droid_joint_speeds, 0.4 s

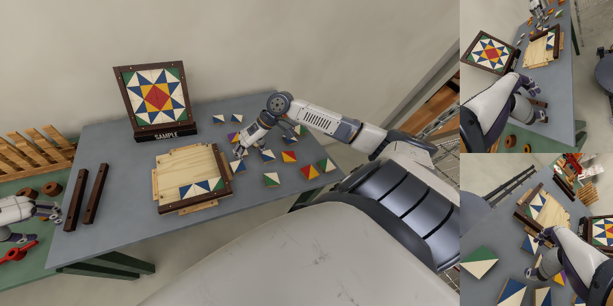R joints 3 65 -10 110 90 -73 -54, 409 -344 884, -3 -10 -99, 29 95 -10, 63, tips 15 8 124, 24 86 126, 6 86 125, -10 40 66, -22 39 59. L joints 65 70 -72 106 107 -60 -49, 479 270 961, 0 1 -100, -26 97 1, 38, tips 15 -20 125, 24 -74 125, 6 -73 125, -10 -40 66, -21 -39 59. Torso joints 729. Base. Head -35 52. Camera 111 -42 1433, 50 -35 -79, -57 -82 0

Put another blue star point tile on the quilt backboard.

[-0.40, 0.08, 0.37, -0.48, 0.42, 0.01, -0.73, 0.34, 0.000, 0.000, 0.000, 0.000, 0.000, 0.000, 0.000, 0.000, 0.000, 0.000, 0.000, 0.000, 0.000, 0.000, 0.000, 0.00, 0.00, 0.00, 0.00, 0.00, 0.00, 0.00, 0.60, 0.000, 0.000, 0.000, 0.000, 0.000, 0.000, 0.000, 0.000, 0.000, 0.000, 0.000, 0.000, 0.000, 0.000, 0.000, 0.000, 0.000, 0.000, 0.000, 0.00, 0.00]
